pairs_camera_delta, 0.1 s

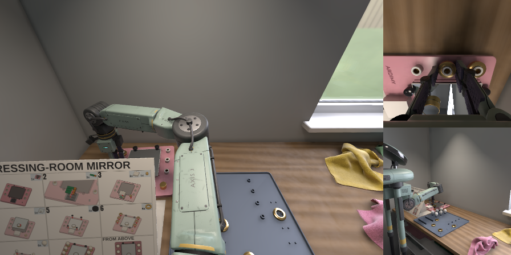R -330 152 686, 0 82 57, -8 -56 82, 38. Base. Camera 548, 0 -83 -56

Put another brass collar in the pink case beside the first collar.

position x=+0 y=+1 z=+1 rotation rx=+0.0 ry=+0.0 rz=+0.0 grip=+10 | base forward=+0 left=+0 turn_left=+0.0
